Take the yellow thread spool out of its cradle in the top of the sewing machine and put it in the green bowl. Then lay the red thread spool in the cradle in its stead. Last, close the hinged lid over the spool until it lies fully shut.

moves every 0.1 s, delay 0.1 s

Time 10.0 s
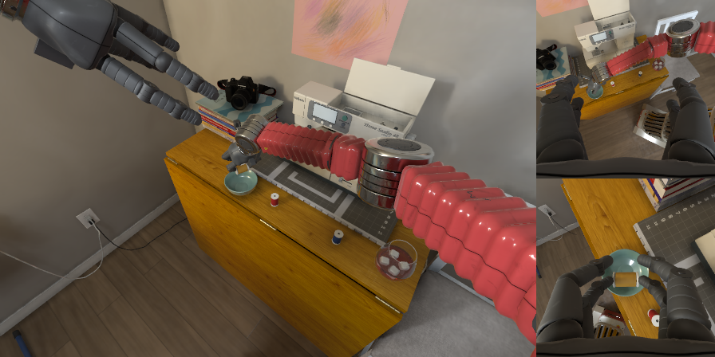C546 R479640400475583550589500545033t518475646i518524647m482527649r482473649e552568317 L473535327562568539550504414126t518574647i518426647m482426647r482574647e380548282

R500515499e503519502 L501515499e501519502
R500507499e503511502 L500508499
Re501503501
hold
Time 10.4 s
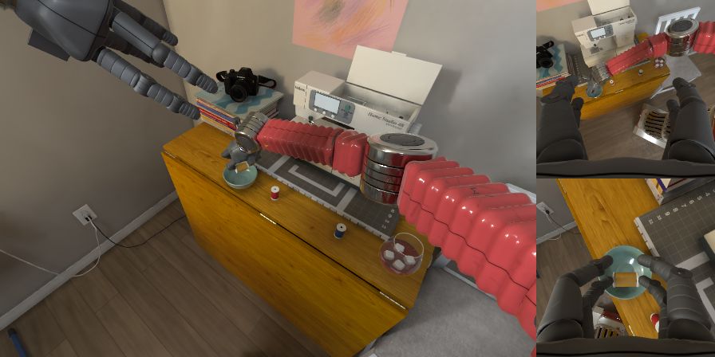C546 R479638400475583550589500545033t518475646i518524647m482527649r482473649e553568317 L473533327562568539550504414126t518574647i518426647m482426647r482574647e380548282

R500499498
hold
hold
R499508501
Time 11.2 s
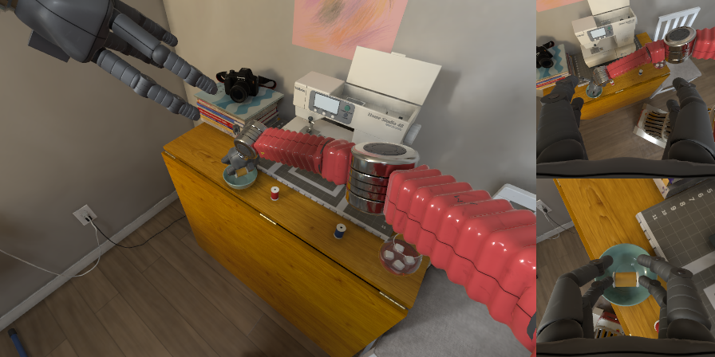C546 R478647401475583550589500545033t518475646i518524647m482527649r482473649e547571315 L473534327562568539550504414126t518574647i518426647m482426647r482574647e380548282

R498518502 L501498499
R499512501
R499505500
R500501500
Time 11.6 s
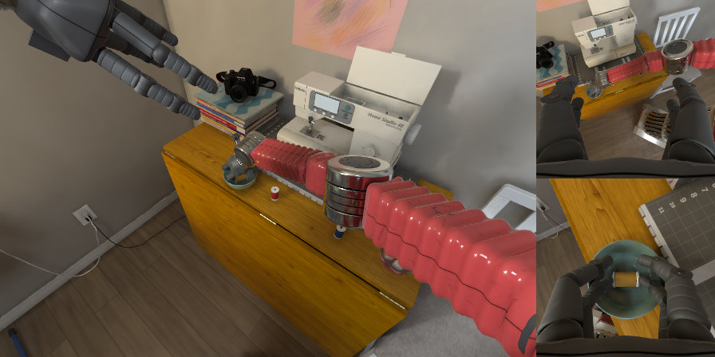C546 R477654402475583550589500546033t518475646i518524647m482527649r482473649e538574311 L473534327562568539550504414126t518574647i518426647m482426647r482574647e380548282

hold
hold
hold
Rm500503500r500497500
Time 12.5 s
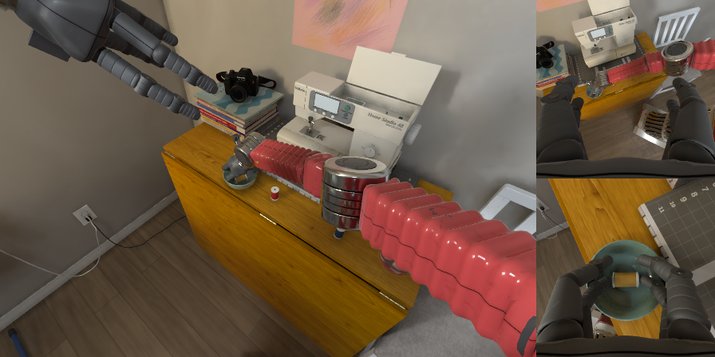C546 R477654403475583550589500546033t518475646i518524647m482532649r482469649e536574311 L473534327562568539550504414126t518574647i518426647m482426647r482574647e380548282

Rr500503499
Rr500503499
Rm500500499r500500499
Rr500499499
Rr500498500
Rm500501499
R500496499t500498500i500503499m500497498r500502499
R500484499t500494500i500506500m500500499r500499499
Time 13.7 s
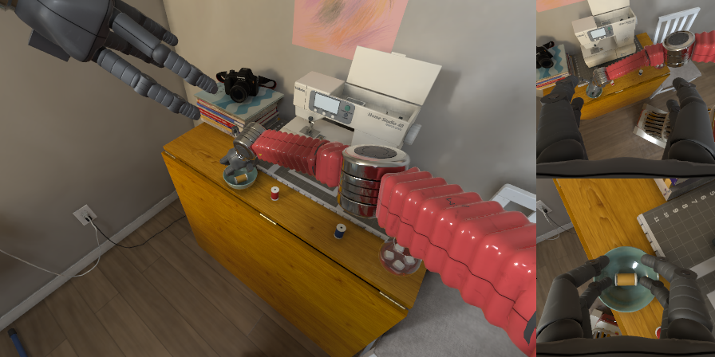C546 R478645402474582550589500547044t518470647i518530647m482530647r482470647e547571315 L473534327562568539550504414126t518574647i518426647m482426647r482574647e380548282

R534488479504489504500
R541499474505486504500
R544504471505485505500
R543506471505486505500
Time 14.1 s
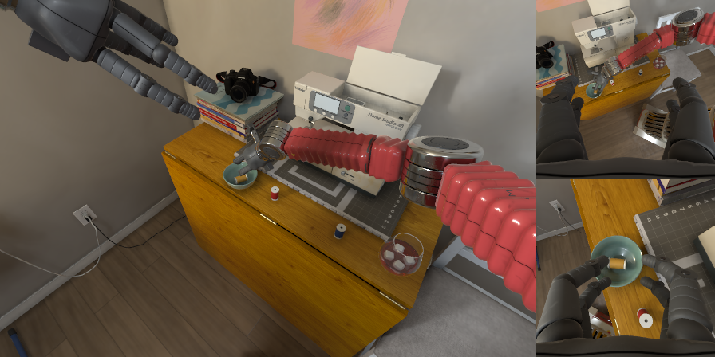C546 R490639395463578551581500558045t518469647i518530647m482530646r482469647e574570316 L473534327562568539550504414126t518574647i518426647m482426647r482574647e380548282

R543507472505486505500
R540510474505487504500
R536512478504490503500
R525511484502494502500
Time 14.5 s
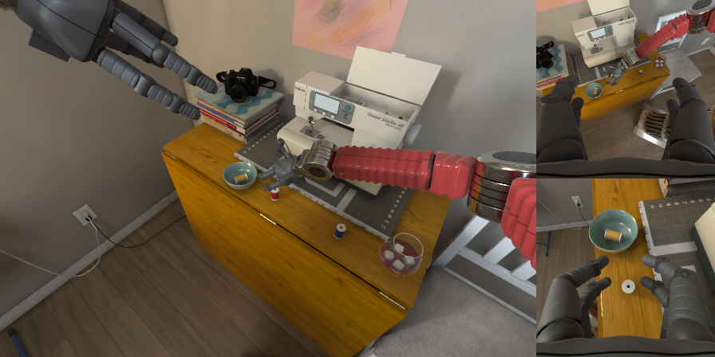C546 R507642384449571548569500573045t518469647i518530647m482530646r482469647e598570309 L473534327562568539550504414126t518574647i518426647m482426647r482574647e380548282

R513505492501497501500
hold
R499499499500499500500
hold
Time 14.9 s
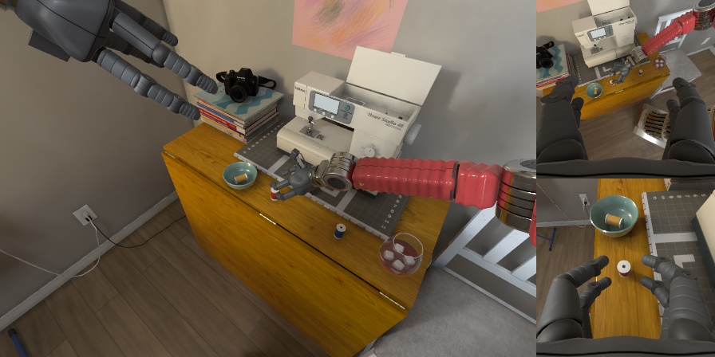C546 R514645379445569547564500577045t518469647i518530647m482530646r482469647e605570305 L473534327562568539550504414126t518574647i518426647m482426647r482574647e380548282

hold
R500498499
R498502501
R493508504
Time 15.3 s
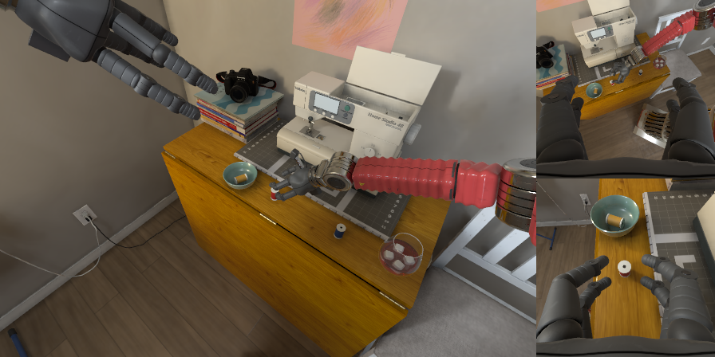C546 R513645379445569546564500577045t518469647i518530647m482530646r482469647e605570306 L473534327562568539550504414126t518574647i518426647m482426647r482574647e380548282

R490514506
R489516507
R490514506 L500499499
R491511505
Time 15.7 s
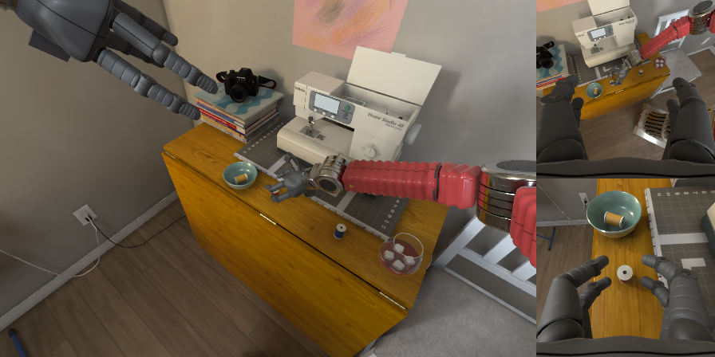C546 R509651382445569546564500577045t518469647i518530647m482530646r482469647e599573307 L473534327562568539550504414126t518574647i518426647m482426647r482574647e380548282

R494507504
R497504502
R499501500
hold
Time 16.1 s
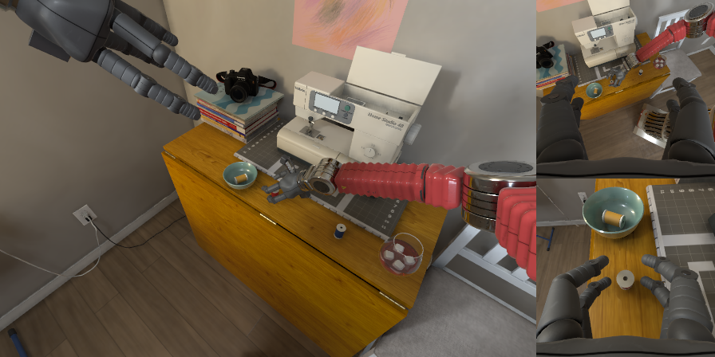C546 R507655384445569546564500577045t518469647i518530647m482530646r482469647e594575309 L473534327562568539550504414126t518574647i518426647m482426647r482574647e380548282

hold
hold
Rt500513501i500492501m500494502r500506502
Rm500491500r500509500
Rt500513500i500492501m500491500r500510500
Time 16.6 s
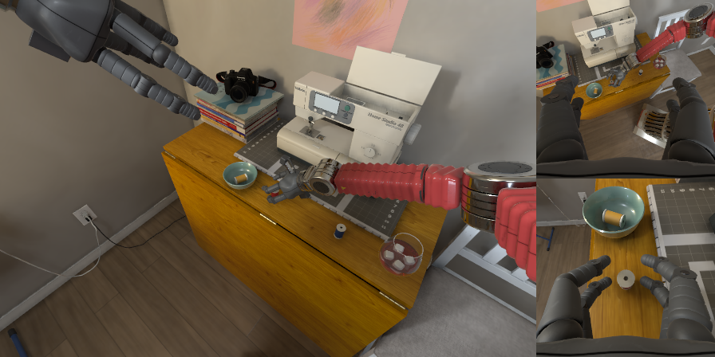C546 R507655384445569546564500577035t518476647i518527647m482528647r482471648e594575309 L473534327562568539550504414126t518574647i518426647m482426647r482574647e380548282

Ri500491499m500489498r500511498
Ri500491499m500490498r500511498
Rm500490498r500510498
Rm500490498r500511497
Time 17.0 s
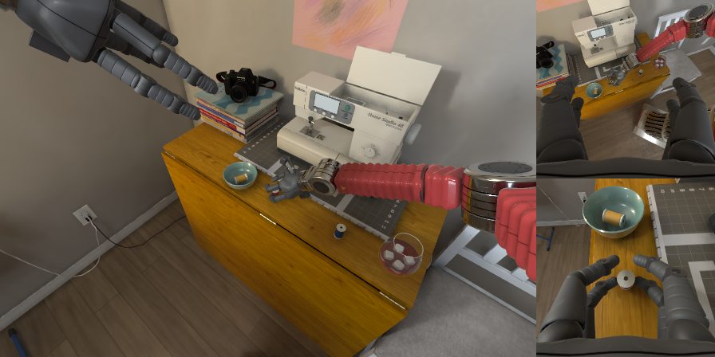C546 R507655384445569546564500577016t518485647i518517647m482519647r482481647e594575309 L473534327562568539550504414126t518574647i518426647m482426647r482574647e380548282

hold
hold
R500495500498498495500m500490497r500510497
R500492499496497490500
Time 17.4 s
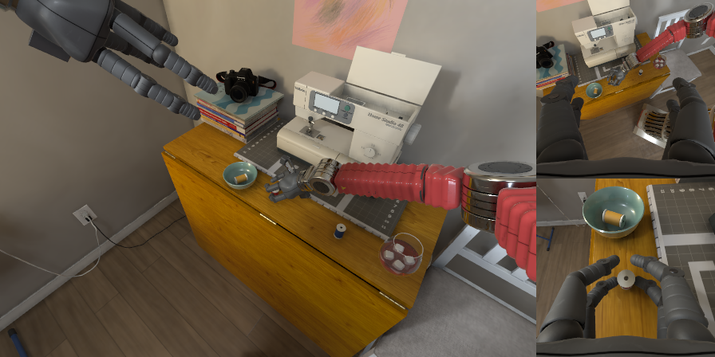C546 R507655384445570546564500577014t518485647i518515647m482519647r482482647e594575309 L473534327562568539550504414126t518574647i518426647m482426647r482574647e380548282

R501491498494495486500e488476515
R504494496493494484500e485477515
R505494496493494483500
R507498494493494482500
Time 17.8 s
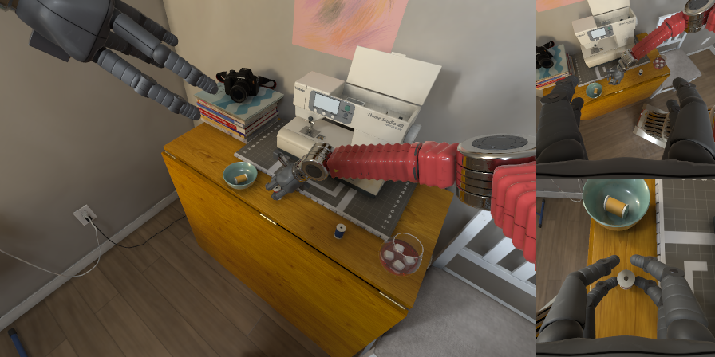C546 R509652383458583536557494582013t518485647i518514647m482519647r482482647e590566314 L473534327562568539550504414126t518574647i518426647m482426647r482574647e380548282

R506500495493494483500
R506503495493494483500
R504505496493494482500
R501507497493494482500
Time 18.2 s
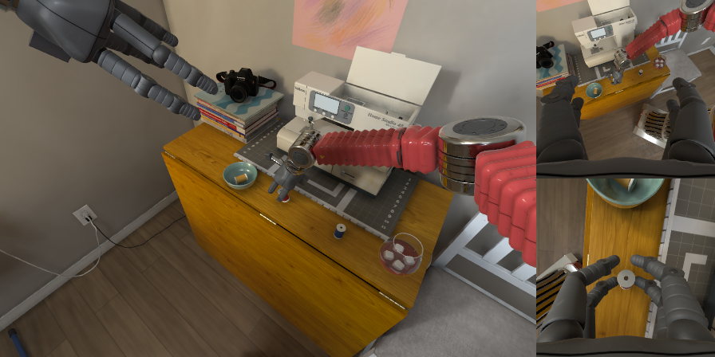C546 R512654381477594524548489587013t518485647i518514647m482519647r482482647e582562318 L473534327562568539550504414126t518574647i518426647m482426647r482574647e380548282

R492509501493494484500
R485512502494495486500
R485512502496496489500
R491509501498498493500
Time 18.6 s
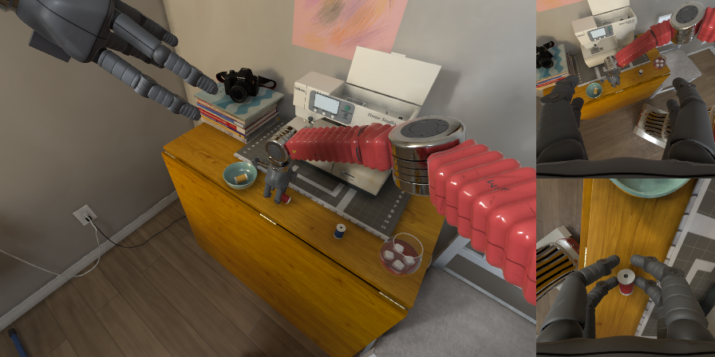C546 R508659381497599514538488592013t518485647i518514647m482519647r482482647e564563319 L473534327562568539550504414126t518574647i518426647m482426647r482574647e380548282

R497504500
hold
hold
hold
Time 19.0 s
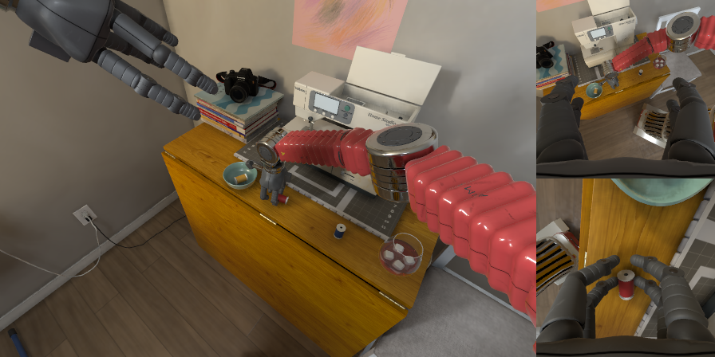C546 R507661381501599513537488592013t518485647i518514647m482519647r482482647e555566318 L473534327562568539550504414126t518574647i518426647m482426647r482574647e380548282

hold
hold
Rt500486500i500508500m500509501r500491501
Rm500509500r500491500
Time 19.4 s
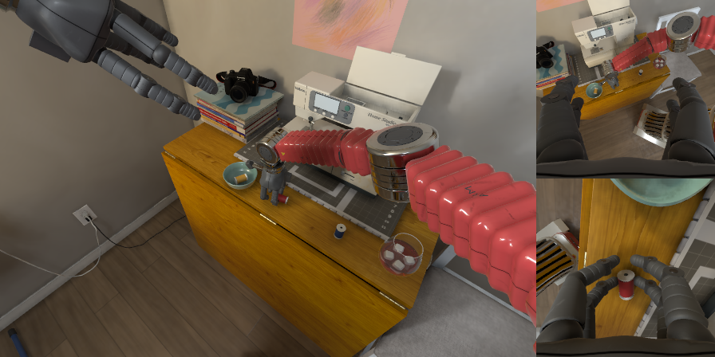C546 R507661381501599513537488592014t518484647i518515647m482519647r482481647e556566318 L473534327562568539550504414126t518574647i518426647m482426647r482574647e380548282

Rt500486500i500508500
Rt500488499i500509500m500509499r500491499
Ri500510501m500509500r500491500
Rt500494500i500510500m500510500r500490500
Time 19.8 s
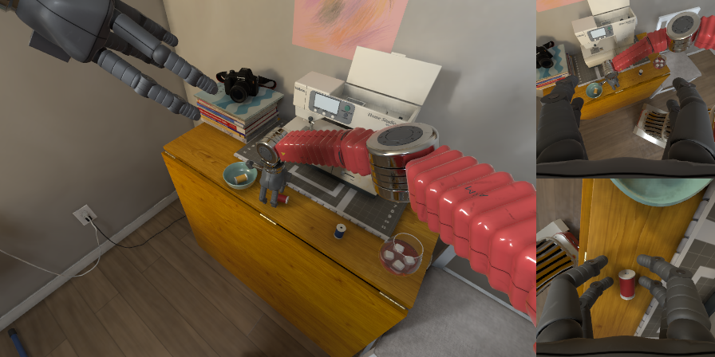C546 R507661381501599513537488592043t518466647i518525647m482530647r482471647e556566318 L473534327562568539550504414126t518574647i518426647m482426647r482574647e380548282

Ri500510500
Ri500508499
hold
hold
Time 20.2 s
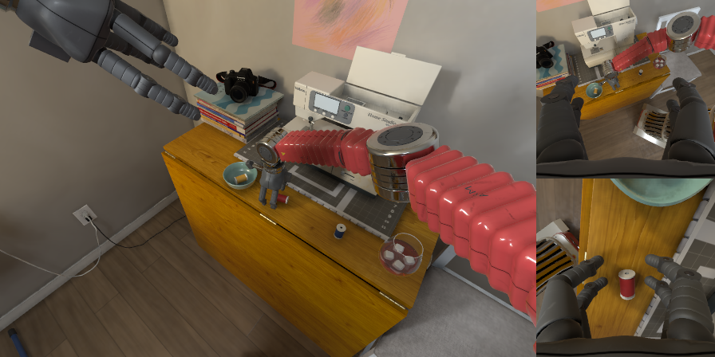C546 R507661381501599513537488592058t518462647i518536647m482538647r482463647e556566318 L473534327562568539550504414126t518574647i518426647m482426647r482574647e380548282

Ri500501500
hold
R500498499
R500493499501505501500
R501488499502511502500
R503486500503515503500
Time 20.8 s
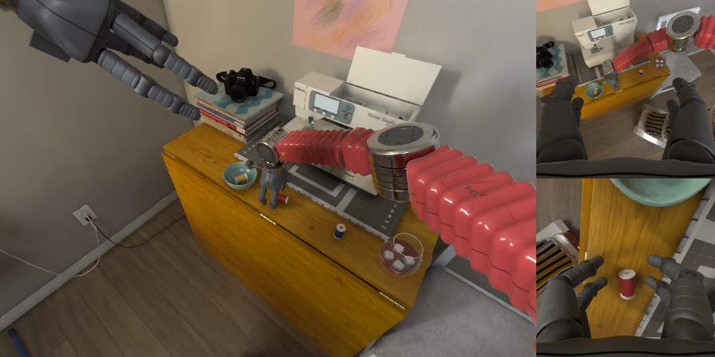C546 R507660381501599513539487591060t518462647i518538646m482538647r482463647e556565319 L473534327562568539550504414126t518574647i518426647m482426647r482574647e380548282

R505489501503517503500
R507489502503518503500
R507490502503518503500
R506491501503518503500
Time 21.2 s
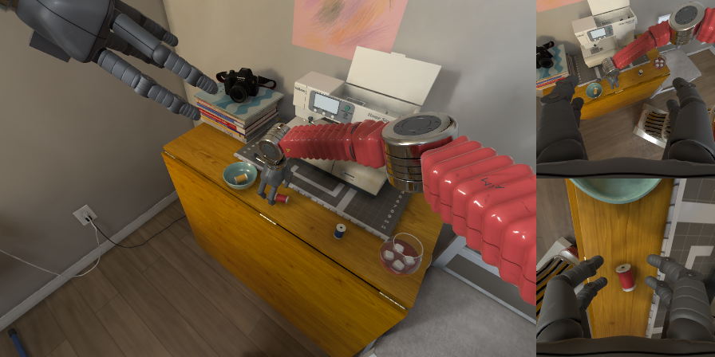C546 R509655382500598517559486579060t518462647i518538646m482538647r482463647e562561320 L473534327562568539550504414126t518574647i518426647m482426647r482574647e380548282

R506492501503519503500
R505494501503518503500
R503496500503518503500
R502497499503518503500
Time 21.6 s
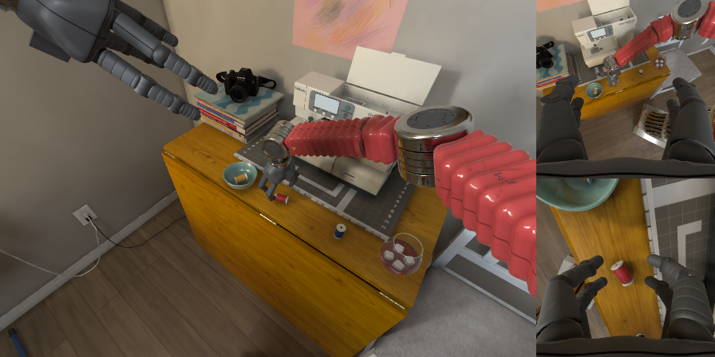C546 R511653383501598522578486560060t518462647i518538646m482538647r482463647e565559321 L473534327562568539550504414126t518574647i518426647m482426647r482574647e380548282

R503497500503518503500
R503498500503518504500
R503498500503519504500
R502499499503518503500
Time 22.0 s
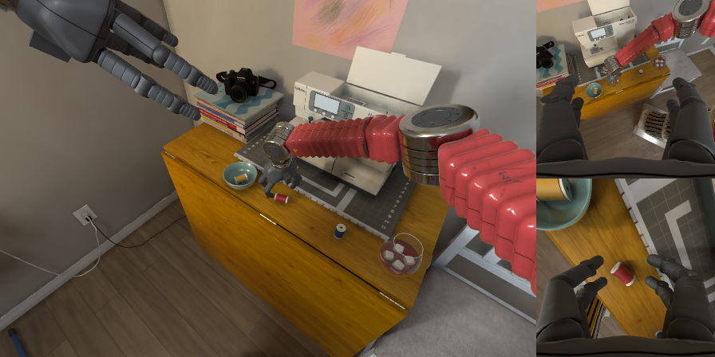C546 R512652383502597525592488537060t518462647i518538646m482538647r482463647e567559321 L473534327562568539550504414126t518574647i518426647m482426647r482574647e380548282

R502499499503518503500
R502500499503518503500
R503500499504518503500
R502501499504518503500
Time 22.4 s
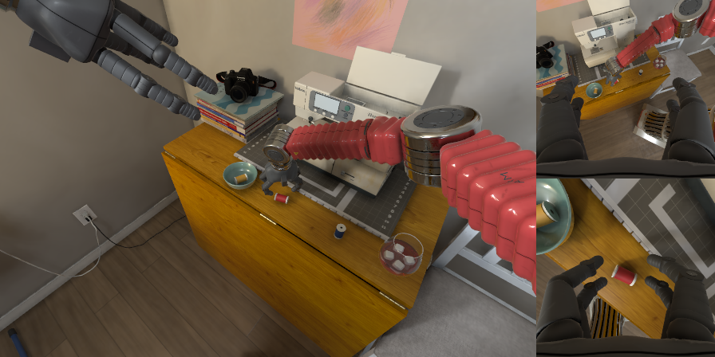C546 R513652384505596528599492511060t518462647i518538646m482538647r482463647e568559320 L473534327562568539550504414126t518574647i518426647m482426647r482574647e380548282

R502502499503518503500e497500500
R502503498503518503500
R502504499503518503500
R502508498503516503500
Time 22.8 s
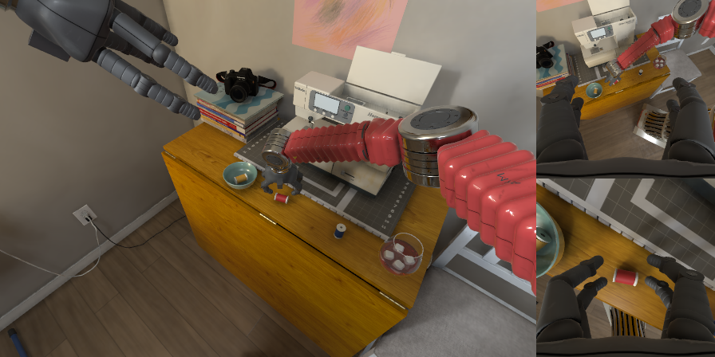C546 R514653384508595531599496485060t518462647i518538646m482538647r482463647e567560320 L473534327562568539550504414126t518574647i518426647m482426647r482574647e380548282

R502509498502514502500
R502507498501509501500
hold
hold
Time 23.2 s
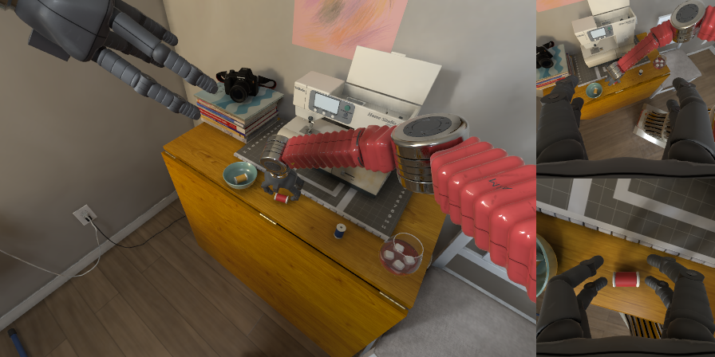C546 R515657383512594532594500466060t518462647i518538646m482538647r482463647e565562320 L473533327562568539550504414126t518574647i518426647m482426647r482574647e380548282

R500498500501500500500
hold
hold
Rt500510500i500492500m500492499r500509500
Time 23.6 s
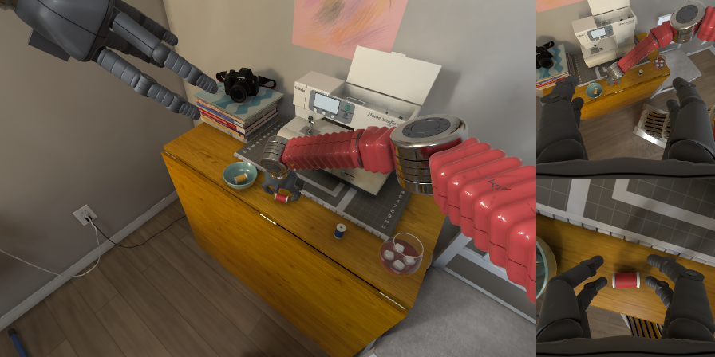C546 R515657383512594533594500465060t518462647i518538646m482538647r482463647e565563320 L473533327562568539550504414126t518574647i518426647m482426647r482574647e380548282

Rt500514500i500490500m500491501r500508501
Ri500490500m500491501r500508501
Ri500492500m500492501r500508501
Rm500490500r500509500
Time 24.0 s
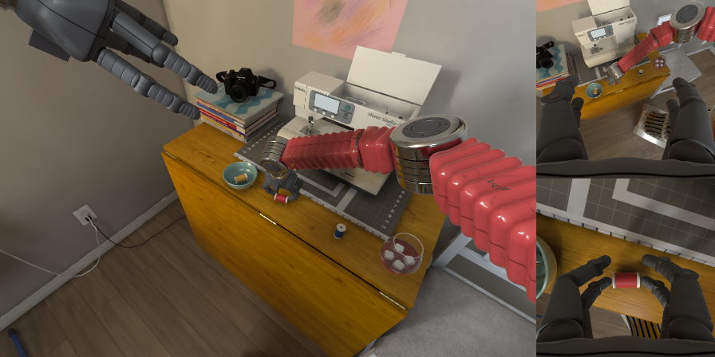C546 R515657383512594533594500465039t518474647i518530647m482530648r482470648e565563320 L473533327562568539550504414126t518574647i518426647m482426647r482574647e380548282

Rm500490499r500510499
Rm500489499r500511499
Rr500511498
Rm500490498
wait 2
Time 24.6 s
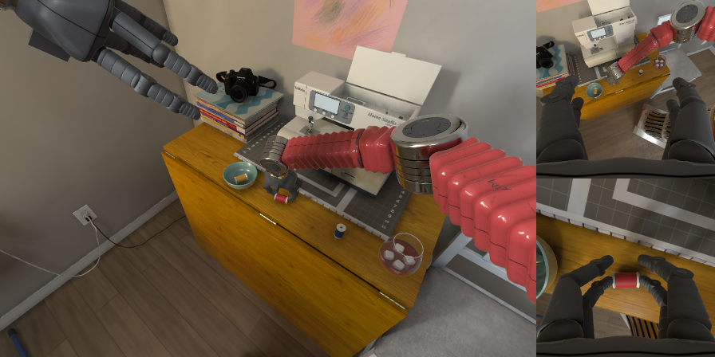C546 R515657383512594532594500465033t518476647i518525647m482527649r482473649e565563320 L473533327562568539550504414126t518574647i518426647m482426647r482574647e380548282

hold
hold
R500500499
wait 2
R500499500 L500498499
R500495500e501499499 L500494499e499495499
R500487499e502494498 L500486499e499487499
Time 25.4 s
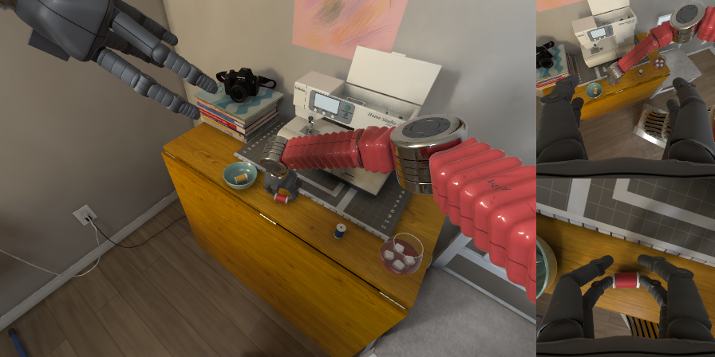C546 R515657383512594532594500466033t518476647i518525647m482528649r482473649e565563320 L473533327562568539550504414126t518574647i518426647m482426647r482574647e380548282

R500478499e503487498 L500478499e500480500
R501473499e504482498 L501473498e501476501
R501473499e504482498 L501473498e501476501
R500477499e502483498 L500477499e500479500
